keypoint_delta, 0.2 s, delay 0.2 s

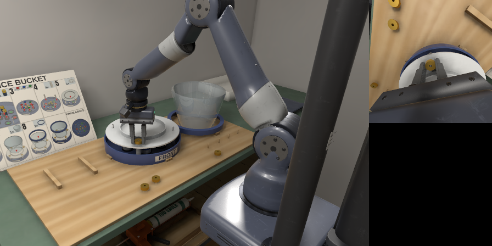R -140 485 882, 1 100 0, -100 1 2, 25. Base. Camera 583, 2 42 91, 100 -4 0

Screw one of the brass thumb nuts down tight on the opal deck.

R501500501467500485532499513 B500500500
